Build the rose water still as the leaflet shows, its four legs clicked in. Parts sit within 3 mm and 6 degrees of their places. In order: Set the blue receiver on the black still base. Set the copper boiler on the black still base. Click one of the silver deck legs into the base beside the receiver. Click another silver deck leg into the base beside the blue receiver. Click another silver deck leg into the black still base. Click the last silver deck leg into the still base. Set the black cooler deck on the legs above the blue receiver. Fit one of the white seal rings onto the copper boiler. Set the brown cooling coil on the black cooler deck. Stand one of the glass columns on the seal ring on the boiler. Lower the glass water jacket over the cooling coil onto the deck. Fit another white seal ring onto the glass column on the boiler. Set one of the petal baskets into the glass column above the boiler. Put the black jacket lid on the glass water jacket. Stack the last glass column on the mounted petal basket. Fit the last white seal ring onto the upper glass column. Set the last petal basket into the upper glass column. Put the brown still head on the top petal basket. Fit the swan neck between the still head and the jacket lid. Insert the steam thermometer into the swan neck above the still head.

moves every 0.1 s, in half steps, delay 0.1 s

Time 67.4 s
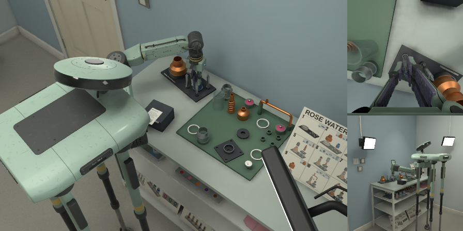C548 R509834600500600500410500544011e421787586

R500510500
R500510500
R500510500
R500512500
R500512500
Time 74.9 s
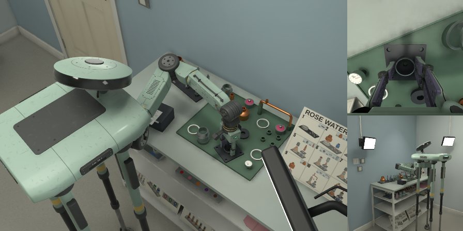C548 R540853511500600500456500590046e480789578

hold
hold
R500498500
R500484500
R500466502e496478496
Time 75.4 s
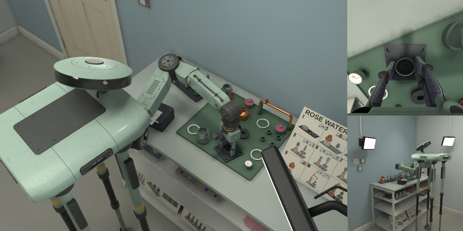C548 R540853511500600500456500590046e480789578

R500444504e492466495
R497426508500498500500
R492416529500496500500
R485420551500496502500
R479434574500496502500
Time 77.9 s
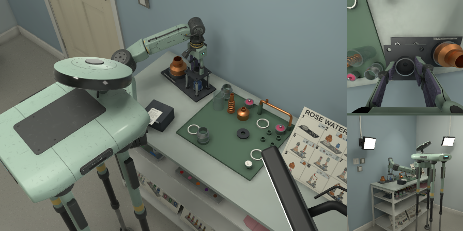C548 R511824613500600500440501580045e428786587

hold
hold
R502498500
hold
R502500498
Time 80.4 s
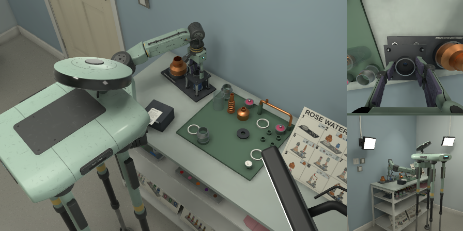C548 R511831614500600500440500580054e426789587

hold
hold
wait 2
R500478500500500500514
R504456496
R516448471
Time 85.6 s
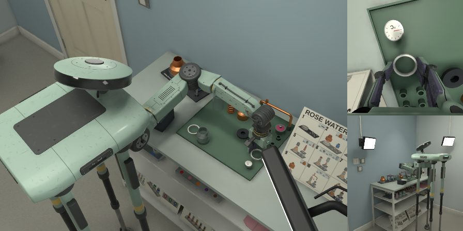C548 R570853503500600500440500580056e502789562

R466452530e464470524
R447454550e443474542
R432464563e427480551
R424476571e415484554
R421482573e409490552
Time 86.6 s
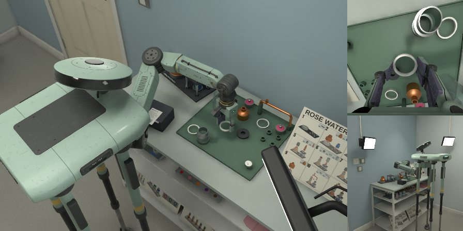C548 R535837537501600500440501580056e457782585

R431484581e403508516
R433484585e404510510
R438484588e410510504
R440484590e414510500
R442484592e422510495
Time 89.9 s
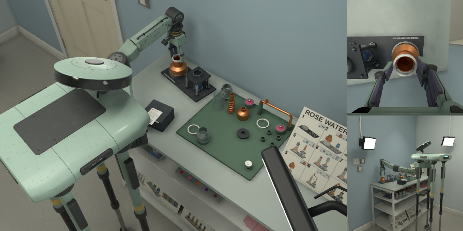C548 R487830646500600500440500580056e421789587

R498510500
R500510500
R500510500
R500510500
R500508500
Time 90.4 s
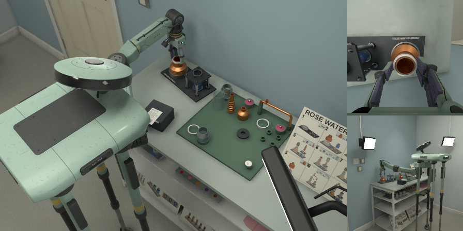C548 R487832646500600500440500580056e421790587

R500508500
R500510500
R500510500
R500508500
R500506500
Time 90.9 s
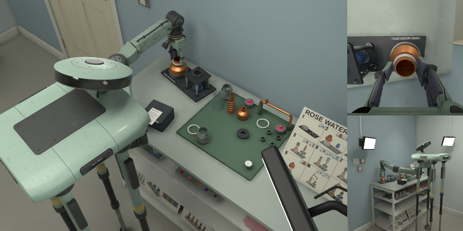C548 R487835646500600500440500580056e420792587

hold
R500500500
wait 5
R500500500500500500516
hold
hold
hold
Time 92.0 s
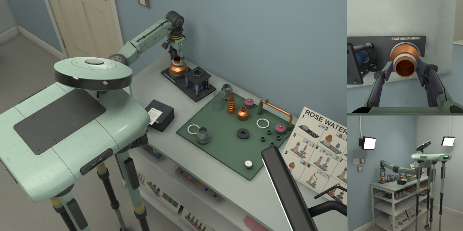C548 R487835646500600500440500580061e420792587

hold
hold
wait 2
R502478498
R507458491500502500500
R526450468500508500500
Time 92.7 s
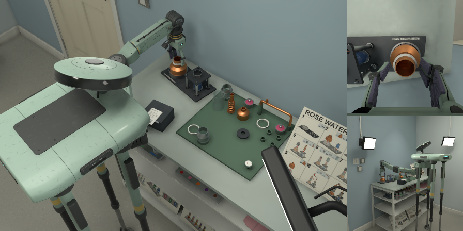C548 R487833645500600500440500580072e421791587

R547458445500514500500
R563470428500520500500e516480499
R569484419500524500500e518470497
R569494417500524500500e520466495
R571496415498526500500e528478498
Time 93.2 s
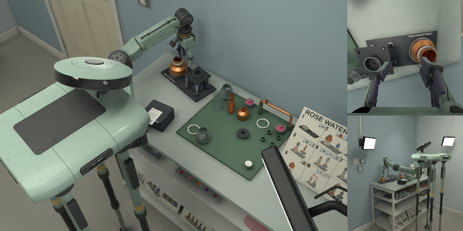C548 R500823630500600500452500588072e424785586

R571496415498530500500e534490502
R571498419500530500500e538496504
R571498417500530500500e544496503
R569496417498530500500e548496501
R569496419498530498500e552498501
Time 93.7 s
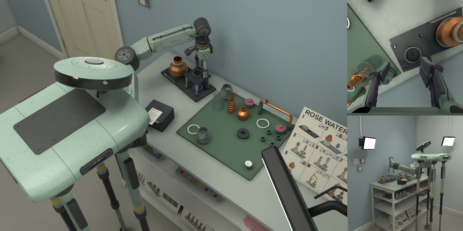C548 R521822605499600501480499598072e436781586

R573496415498530498500e560496498
R571498417500526500500e562496496
R569498419500524500500e566498494
R567496421500522500500e565496490
R561496426498518500500e563498488
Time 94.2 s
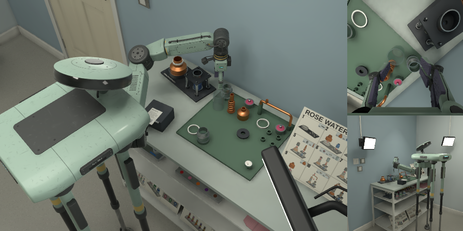C548 R540822583500600500506500600072e454780585

R550498441498512498500e551498489
R535498460500508498500e533496490
R519498479
hold
hold
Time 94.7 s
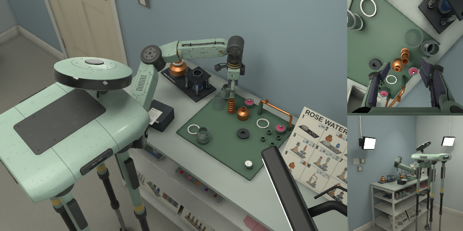C548 R550821571500600500514500599072e462779582

hold
R500514500500500500463
R498528502
R498540502
R498546500
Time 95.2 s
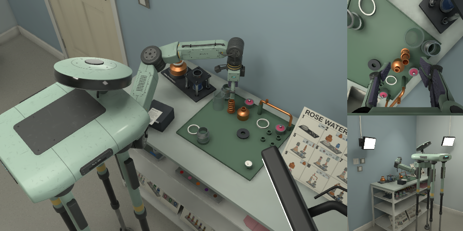C548 R550824571500600500514500599067e462781583

R500540500
R500530500
R500514500
hold
R500500500
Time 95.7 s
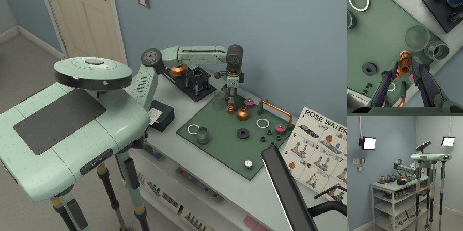C548 R549833571500600500514500599035e461786585

hold
R500500500500500500465
hold
hold
hold
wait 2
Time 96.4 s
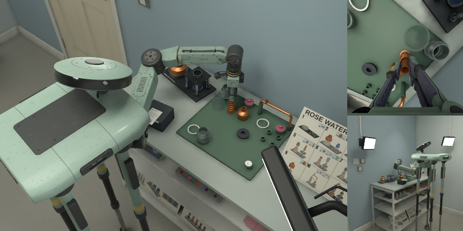C548 R549833571500600500514500599019e461786585

hold
hold
R500498500e498492498
R500484500e498486496
R500464500e500480494
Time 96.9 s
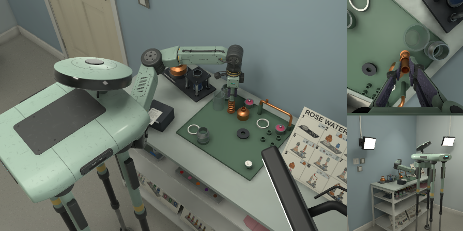C548 R549832571500600500514500599018e461784584

R500438500e503470490
R498416502e505460486
R491404511e499460486
R479400521e491458487
R463414541e475464492
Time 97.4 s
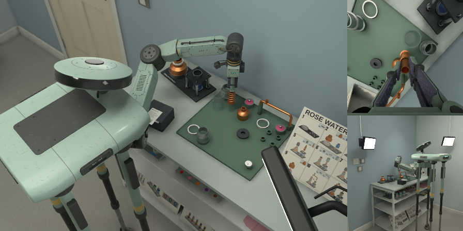C548 R548812573500600500514500599018e461774581

R450432557e462474496
R438450570e452484503
R433462575e448490505
R431474577e448496505
R429484579e448502505
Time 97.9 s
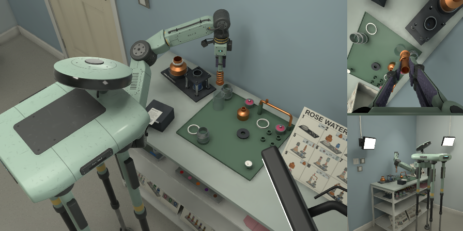C548 R534797588500600500514500599018e451770581

R427492583e448504505
R429500579e452508505
R436516570e456514507
R446532560e458522509
R466538536e470522508
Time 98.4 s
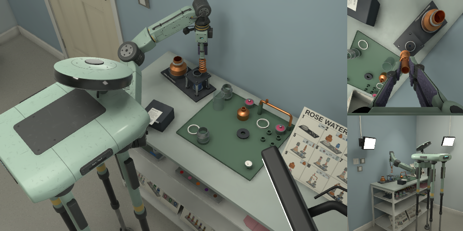C548 R516796609500600500514500599018e437772583

R487536515e482520507
R498522502e494510504
hold
hold
hold
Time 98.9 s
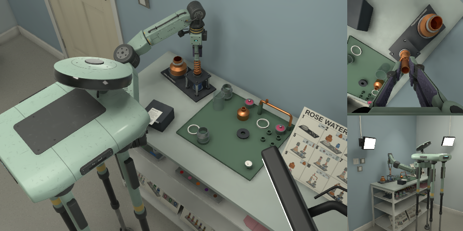C548 R511804614500600500514500599018e433776584

hold
R502500500
R502502498
R500506498
R500508500
R500510500
R500510500
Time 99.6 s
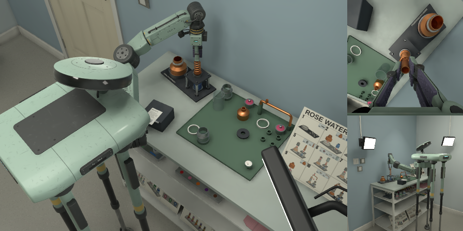C548 R511805614500600500514500599018e432777585

R500510500
R500508500
R500510500
R500510500
R500508500
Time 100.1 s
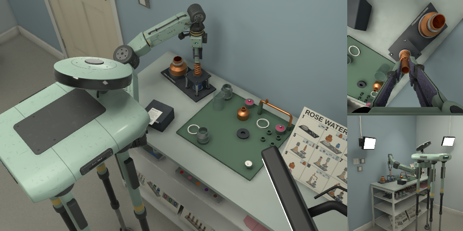C548 R511807614500600500514500599018e432778585

R500506500
R500504500
R500502500
hold
hold
R500502500500500500515
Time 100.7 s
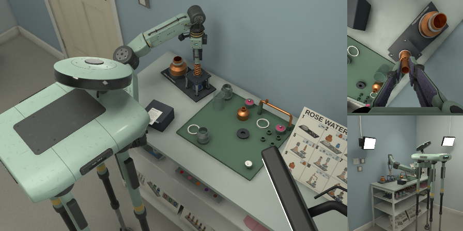C548 R511809614500600500514500599018e432779585

hold
hold
hold
hold
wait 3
R500482500500500500528
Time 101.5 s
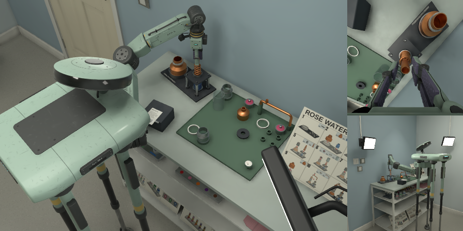C548 R511809614500600500514500599033e431779585

R504464498
R521464489e524474492
R541480479500498500500e536480494
R560512470500494500500e544498499
R572540465500494500500e548514505
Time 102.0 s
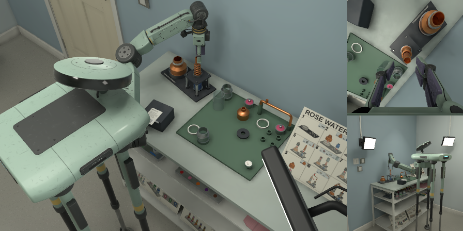C548 R516803611500600500514500599057e436775584

R574552463500494500500e551522507
R574552463500492500500e550520503
R574556463500490498500e552522503
R568558466500492498500e546522501
R560564470500492498500
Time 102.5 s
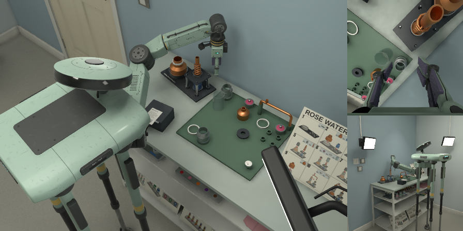C548 R535816602500600500506500600061e451780585

R549564477500494500500
R529556484500496500500
R513544491
R504522498
R502508500
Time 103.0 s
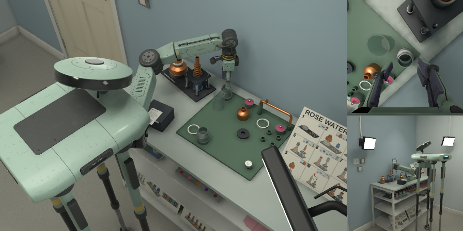C548 R546832596499600500502500600061e459788586

hold
hold
R498510500
R498522500
R500534502e492508503
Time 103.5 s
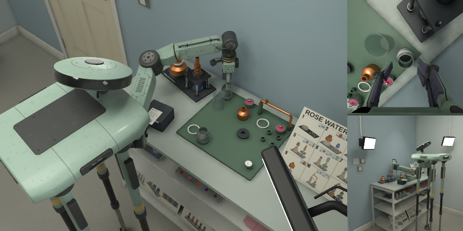C548 R546834596500600500502500600061e458788586

R500538500e496514504
R500532498e496518504
R500524500e496510502
R500512502
hold
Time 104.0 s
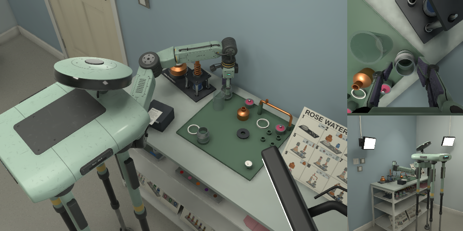C548 R546842596500600500502500600061e457792587

hold
R500500500500498498475
hold
R500500500500500500500
hold
hold
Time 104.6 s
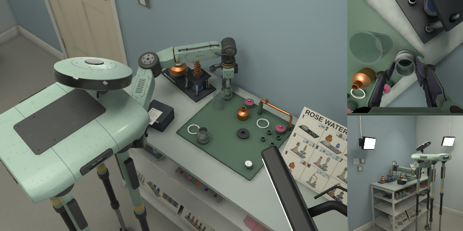C548 R546842596500600500501500600046e457792587

hold
hold
hold
R500490500
R500476500
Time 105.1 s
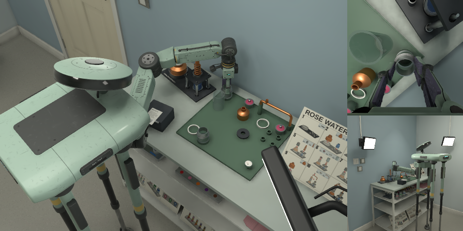C548 R546842596500600500501500600046e457792587

R500452500
R500428500
R500412498e511454487
R500400500e515448483
R500392500e517446479
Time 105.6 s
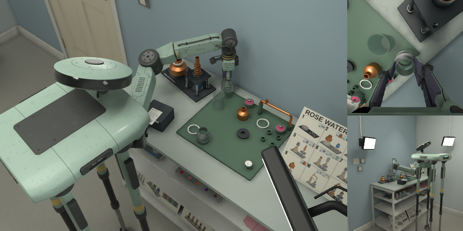C548 R546824596500600500501500600045e459782584

R500396500e521448477
R494398504e516450475
R481398515e511452477
R464408530e497458482
R447426544e479466489
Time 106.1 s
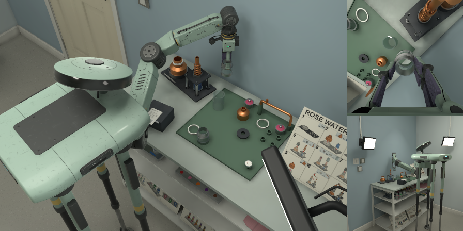C548 R544796598500600500501500600045e462769578

R432446557e466476496
R424462563e458482501
R420478567e452486501
R418488567e450488503
R418494567e452494503
